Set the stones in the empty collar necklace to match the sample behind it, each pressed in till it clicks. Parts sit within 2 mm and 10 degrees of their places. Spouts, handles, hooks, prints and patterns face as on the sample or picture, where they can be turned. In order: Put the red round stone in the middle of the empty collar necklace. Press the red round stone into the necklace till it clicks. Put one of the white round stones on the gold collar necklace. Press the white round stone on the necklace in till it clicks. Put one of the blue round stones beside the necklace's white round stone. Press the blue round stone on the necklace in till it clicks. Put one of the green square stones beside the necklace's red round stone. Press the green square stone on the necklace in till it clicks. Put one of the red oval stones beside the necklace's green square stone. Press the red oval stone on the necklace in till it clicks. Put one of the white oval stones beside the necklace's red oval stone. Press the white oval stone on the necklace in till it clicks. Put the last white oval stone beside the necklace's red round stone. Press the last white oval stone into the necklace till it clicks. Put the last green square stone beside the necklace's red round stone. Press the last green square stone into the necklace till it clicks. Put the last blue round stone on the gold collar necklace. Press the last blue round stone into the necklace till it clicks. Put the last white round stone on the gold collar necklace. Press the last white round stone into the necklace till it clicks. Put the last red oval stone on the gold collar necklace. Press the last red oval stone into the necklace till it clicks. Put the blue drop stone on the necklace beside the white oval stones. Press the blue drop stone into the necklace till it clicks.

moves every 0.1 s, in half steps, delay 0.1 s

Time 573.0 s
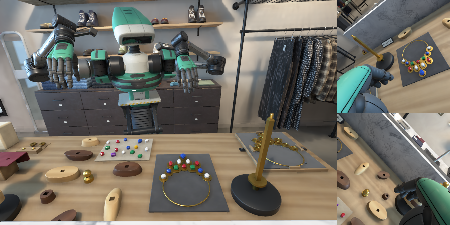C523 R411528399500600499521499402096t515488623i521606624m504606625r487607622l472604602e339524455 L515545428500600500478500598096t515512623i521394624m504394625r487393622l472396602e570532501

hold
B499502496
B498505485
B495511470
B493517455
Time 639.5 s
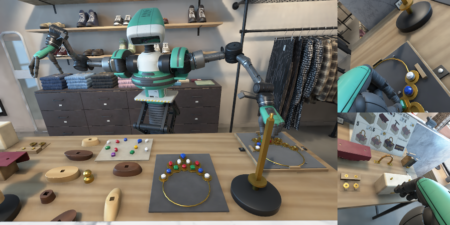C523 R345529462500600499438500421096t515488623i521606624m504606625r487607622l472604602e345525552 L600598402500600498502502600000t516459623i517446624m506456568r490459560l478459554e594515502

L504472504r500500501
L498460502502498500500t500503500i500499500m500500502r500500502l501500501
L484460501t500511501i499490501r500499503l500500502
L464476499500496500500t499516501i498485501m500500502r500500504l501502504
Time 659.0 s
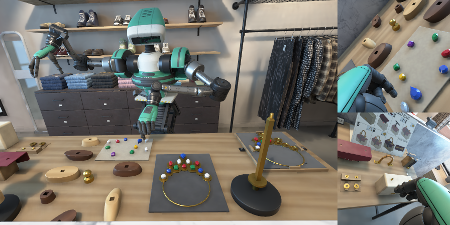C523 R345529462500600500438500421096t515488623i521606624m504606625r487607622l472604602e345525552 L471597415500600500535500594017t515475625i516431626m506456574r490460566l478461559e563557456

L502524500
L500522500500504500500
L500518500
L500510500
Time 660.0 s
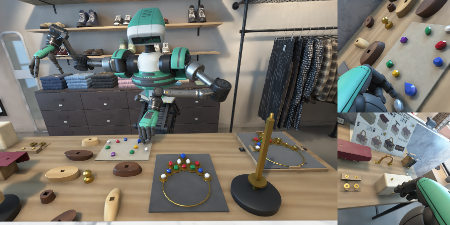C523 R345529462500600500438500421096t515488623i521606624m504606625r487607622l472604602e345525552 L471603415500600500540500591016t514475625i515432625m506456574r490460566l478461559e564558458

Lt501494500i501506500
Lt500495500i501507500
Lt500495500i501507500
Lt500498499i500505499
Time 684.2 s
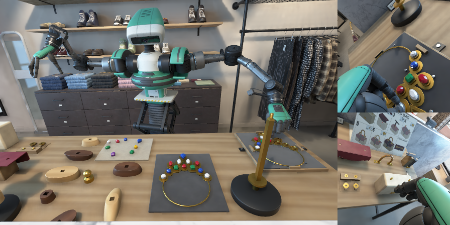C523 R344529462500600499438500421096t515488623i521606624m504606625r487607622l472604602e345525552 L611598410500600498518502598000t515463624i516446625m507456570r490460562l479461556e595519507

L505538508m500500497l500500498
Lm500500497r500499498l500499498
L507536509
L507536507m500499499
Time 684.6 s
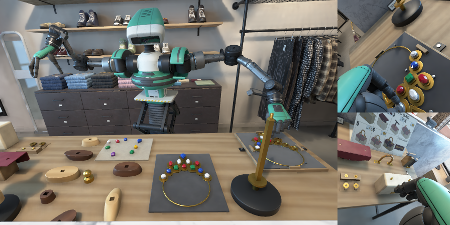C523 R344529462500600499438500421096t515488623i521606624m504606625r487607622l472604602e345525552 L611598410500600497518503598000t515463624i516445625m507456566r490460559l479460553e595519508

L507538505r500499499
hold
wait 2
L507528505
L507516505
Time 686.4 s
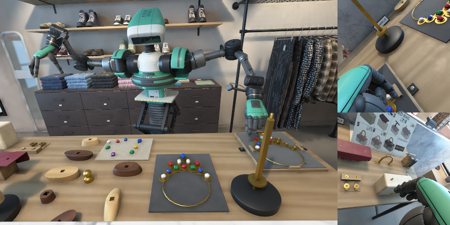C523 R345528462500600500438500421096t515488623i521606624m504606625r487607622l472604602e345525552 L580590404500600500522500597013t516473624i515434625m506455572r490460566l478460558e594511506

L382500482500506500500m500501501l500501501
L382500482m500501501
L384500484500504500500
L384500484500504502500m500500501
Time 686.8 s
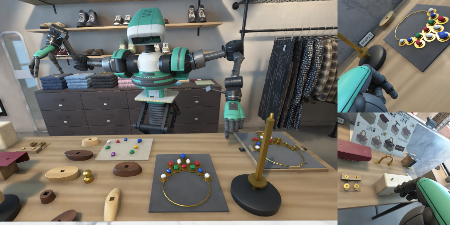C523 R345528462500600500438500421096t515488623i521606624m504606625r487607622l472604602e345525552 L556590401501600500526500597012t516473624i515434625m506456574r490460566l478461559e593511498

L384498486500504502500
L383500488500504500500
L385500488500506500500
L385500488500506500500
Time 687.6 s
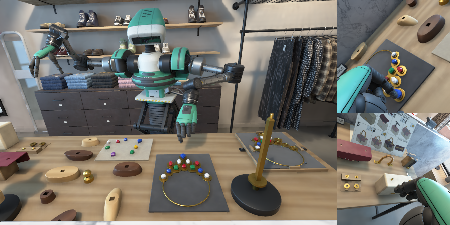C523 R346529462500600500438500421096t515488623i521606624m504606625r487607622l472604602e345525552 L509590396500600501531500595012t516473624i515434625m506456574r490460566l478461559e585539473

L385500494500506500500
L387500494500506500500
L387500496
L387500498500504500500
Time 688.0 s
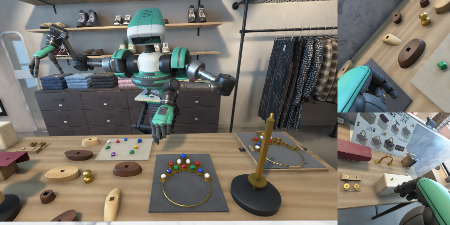C523 R345529462500600500438500421096t515488623i521606624m504606625r487607622l472604602e345525552 L485590394500600500535500594012t516473624i515434625m506456574r490460566l478461559e570551460

L392504500500504500500
L402510499498506500500
L422518499
L442524501
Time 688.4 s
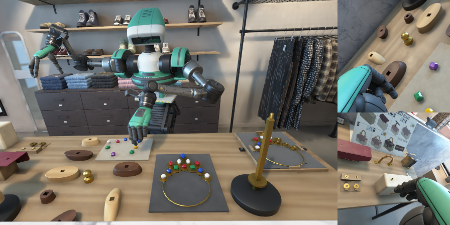C523 R345529462500600500438500421096t515488623i521606624m504606625r487607622l472604602e345525552 L464592394500600500538500592012t516473624i515434625m506456574r490460566l478461559e553558450

L468520501e475504492
L486514499500502500500
L498506498
hold
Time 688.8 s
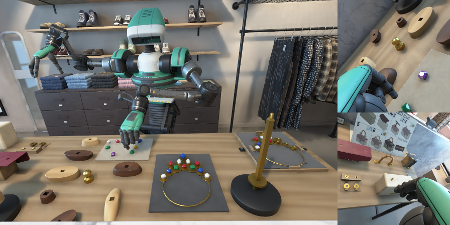C523 R345529462500600500438500421096t515488623i521606624m504606625r487607622l472604602e345525552 L458595394500600500539500592012t516473624i515434625m506456574r490460566l478461559e546559448

hold
hold
L500508502
L500516502
L500524500
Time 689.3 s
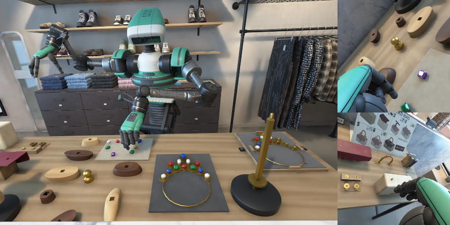C523 R345529462500600500438500421096t515488623i521606624m504606625r487607622l472604602e345525552 L458596394500600500539500592012t516473624i515434625m506456574r490460566l478461559e546560448

L500524500
L500524500
L502518500
L500512500
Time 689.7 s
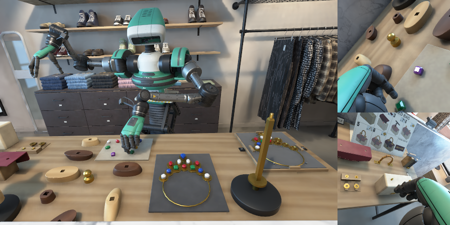C523 R345529462500600500438500421096t515488623i521606624m504606625r487607622l472604602e345525552 L458601394500600500539500592012t516473624i515434625m506456574r490460566l478461559e546562449

L500506500
L500504502
hold
Lt500496500i500504500
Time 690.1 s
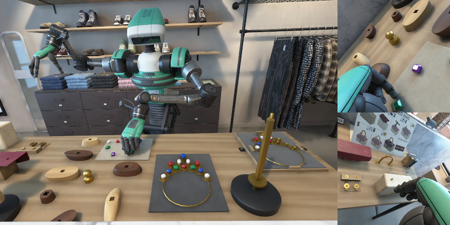C523 R345529462500600500438500421096t515488623i521606624m504606625r487607622l472604602e345525552 L458603394500600500539500592012t516473624i515434625m506456574r490460566l478461559e546562450

hold
Li500505500
L500502500t499497500i500506500
Lt499497500i500506500
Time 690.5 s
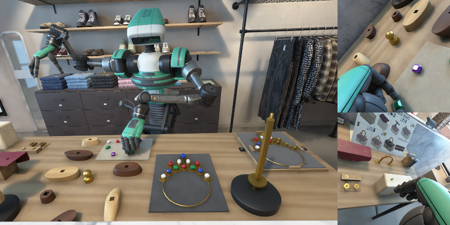C523 R345529462500600500438500421096t515488623i521606624m504606625r487607622l472604602e345525552 L458603394500600500539500592008t516469624i515436626m506456574r490460566l478461559e546562450

Lt500497500i501507499
Lt500496500i501508499
Lt500497499i501506498
Lt501493498i502509497m500500497r500500497l501499498
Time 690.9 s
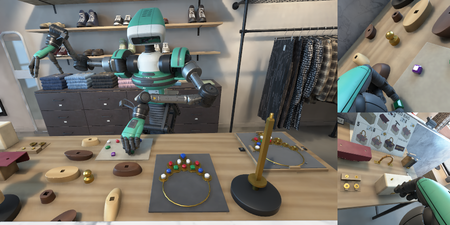C523 R345529462500600500438500421096t515488623i521606624m504606625r487607622l472604602e345525552 L458603394500600500539500592005t515468625i515440626m506456574r490460566l478461559e546562450

hold
Lt501491498i501509498m500500497l501499497
Lm500500497r500500497
L500502502500500500500t501492498m500500497l500500498
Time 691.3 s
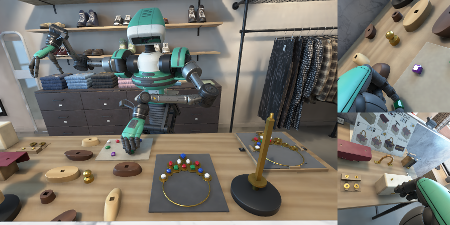C523 R345529462500600500438500421096t515488623i521606624m504606625r487607622l472604602e345525552 L458603394500600500539500592004t515467624i516441626m506456572r491460563l479460557e546562450

hold
Lm500500497r499500497l500500498
L502498500
L502488500
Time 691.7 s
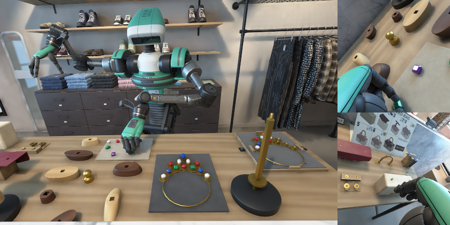C523 R345529462500600500438500421096t515488623i521606624m504606625r487607622l472604602e345525552 L458603394500600500539500592004t515467624i516441626m506456568r490460561l479460555e546562450

L502470500m500500497r500499498l500499498
L502450500
L514444501
L532452503500498500500
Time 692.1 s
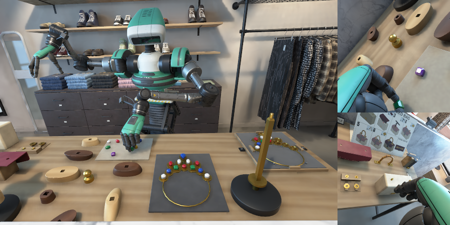C523 R345529462500600500438500421096t515488623i521606624m504606625r487607622l472604602e345525552 L458598394500600500539500592004t515468625i516441626m506456565r490459558l478459553e546561449

L556466503500496500500r500499499
L579482503500494500500
L597496506502492500500
L607502507502492500500e588470544
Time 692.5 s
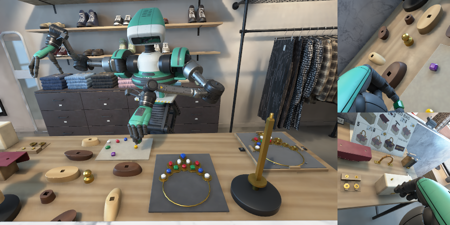C523 R345529462500600500438500421096t515488623i521606624m504606625r487607622l472604602e345525552 L468590394500600499537501593004t515468625i516441626m506456565r490458557l478459552e555557451

L611500506500492500500
L611498506500492500500
L611500506502492500500
L611500504502492500500
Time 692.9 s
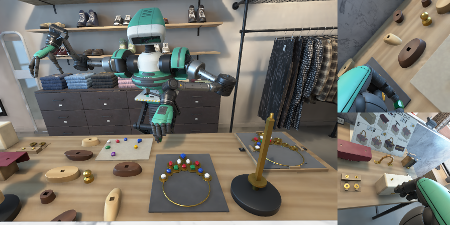C523 R345529462500600500438500421096t515488623i521606624m504606625r487607622l472604602e345525552 L491590396500600499531501595004t515468625i516441626m506456565r490458557l478459552e573551461

L611502504500492500500
L613500506500492500500
L613500506502492500500
L611500504502492500500
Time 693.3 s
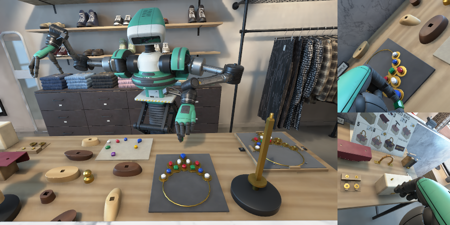C523 R345529462500600500438500421096t515488623i521606624m504606625r487607622l472604602e345525552 L513590397500600500526500596004t515468625i516441626m506456565r490458557l478459552e586538475

L611500504500492500500
L611500506500492500500
L613500506500492500500
L613500506500492500500e506448550
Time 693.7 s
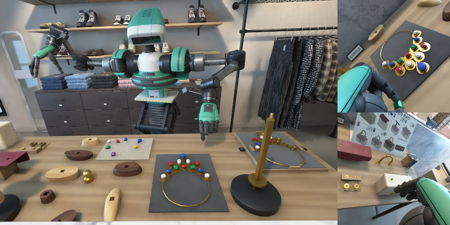C523 R345529462500600500438500421096t515488623i521606624m504606625r487607622l472604602e345525552 L536590398500600500521500598004t515468625i516441626m506456565r490458557l478459552e592522488

L613500504500492500500
L611500504500492500500
L611500504500492500500
L611500506500492500500
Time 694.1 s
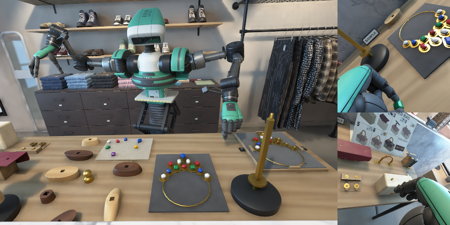C523 R345529462500600500438500421096t515488623i521606624m504606625r487607622l472604602e345525552 L559590399500600500516500599004t515468625i516441626m506456565r490458557l478459552e593512497

L611500506500492500500
L611500506500492500500
L611500504500492498500
L611500504500492498500
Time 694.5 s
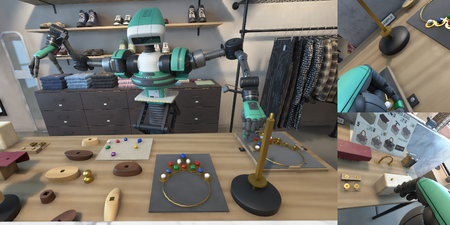C523 R345529462500600500438500421096t515488623i521606624m504606625r487607622l472604602e345525552 L581590400499600500510500599004t515468625i516441626m506456565r490458557l478459552e593509502

L609502504500492500500
L603506505500492500500
L589514504
L569520504500496498500
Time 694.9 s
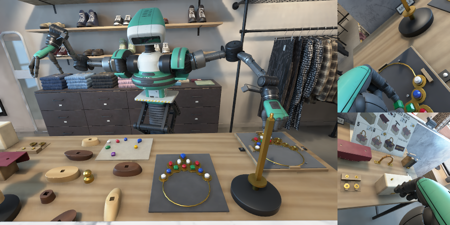C523 R345529462500600500438500421096t515488623i521606624m504606625r487607622l472604602e345525552 L604591401499600500504500600004t515468625i516441626m506456565r490458557l478459552e594513503

L544520502
L524516500
L508508499500498500500
hold
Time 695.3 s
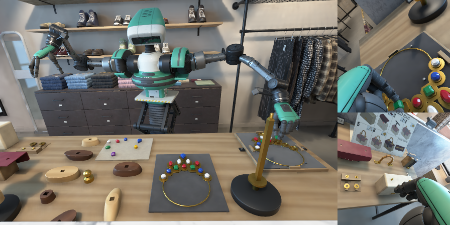C523 R346529462500600500438500421096t515488623i521606624m504606625r487607622l472604602e345525552 L614595402500600500502500600004t515468625i516441626m506456565r490458557l478459552e595517501

L500500502
hold
hold
L500504498
L500508498
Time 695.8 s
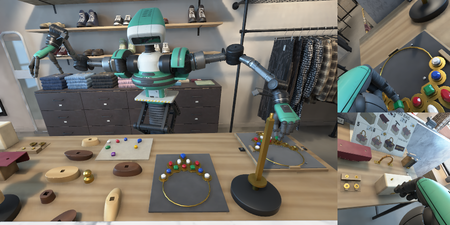C523 R345529462500600500438500421096t515488623i521606624m504606625r487607622l472604602e345525552 L614595402500600500502500600004t515468625i516441626m506456565r490458557l478459552e595517501

L500512498500498500500
L502512498
L500512500
L500510500
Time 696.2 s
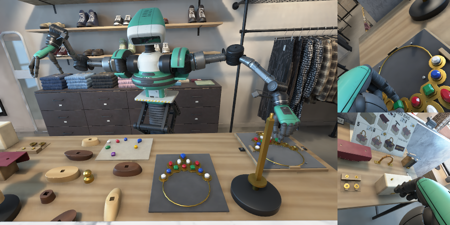C523 R345529462500600500438500421096t515488623i521606624m504606625r487607622l472604602e345525552 L614597402500600500501500600004t515468625i516441626m506456565r490458557l478459552e595518500

L498508500
L500506500t501494498i501506498
Lt500498499i500502499
Lt500501500i500499500
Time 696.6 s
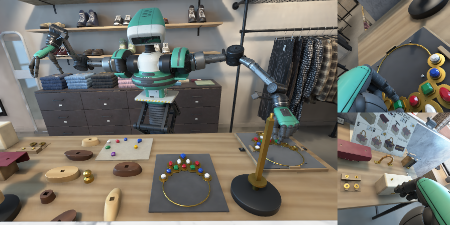C523 R345529462500600500438500421096t515488623i521606624m504606625r487607622l472604602e345525552 L614599402500600500501500600004t515468624i516441626m506456565r490458557l478459552e595518500

Lt500501500i500499500
Lt500502500i500498500
Lt500502500i500497500
Lt500504500i499494500m500500502r500500501l500500501
Lt500503500i499494499r500500502l500500503
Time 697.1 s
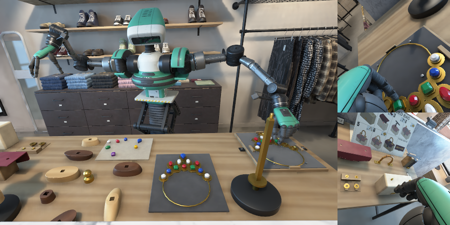C523 R345529462500600500438500421096t515488623i521606624m504606625r487607622l472604602e345525552 L614599402500600500501500600008t515470624i516438626m506456565r490458557l478459552e595519500

Lt499500500i499497499m500503504r500501506
Lt500498500i500500499m500503505l501502505
Lt500498500m500502504r500500504l501502503
Li500501500r500500502l500501502
